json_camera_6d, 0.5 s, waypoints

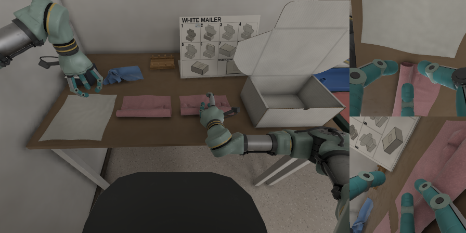R 143 -55 671, 0 -58 82, 0 82 58, 35, tips 0 -41 146, 13 12 155, -15 8 155. L -319 -101 575, -1 64 77, -64 -59 48, 31, tips 0 24 146, 20 -12 147, -20 -12 147. Base. Head 0 50. Camera 537, 0 -64 -77
{"right": {"position": [0.143, -0.055, 0.671], "rotation": [1.000, 0.001, 0.004, -0.003, 0.816, 0.578], "gripper": 0.035, "thumb": [0.000, -0.041, 0.146], "index": [0.013, 0.012, 0.155], "middle": [-0.015, 0.008, 0.155]}, "left": {"position": [-0.319, -0.101, 0.575], "rotation": [-0.764, 0.494, -0.414, -0.645, -0.591, 0.484], "gripper": 0.031, "thumb": [0.000, 0.024, 0.146], "index": [0.020, -0.012, 0.147], "middle": [-0.020, -0.012, 0.147]}, "base": [0.000, 0.000, 0.000], "head": [0.001, 0.873]}

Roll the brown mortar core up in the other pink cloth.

{"right": {"position": [0.143, -0.051, 0.677], "rotation": [1.000, 0.000, 0.005, -0.003, 0.816, 0.578], "gripper": 0.033, "thumb": [0.000, -0.040, 0.144], "index": [0.012, 0.012, 0.155], "middle": [-0.016, 0.009, 0.155]}, "left": {"position": [-0.319, -0.101, 0.575], "rotation": [-0.764, 0.494, -0.414, -0.645, -0.591, 0.485], "gripper": 0.031, "thumb": [0.000, 0.023, 0.146], "index": [0.020, -0.012, 0.147], "middle": [-0.020, -0.012, 0.147]}, "base": [0.000, 0.000, 0.000], "head": [0.001, 0.873]}
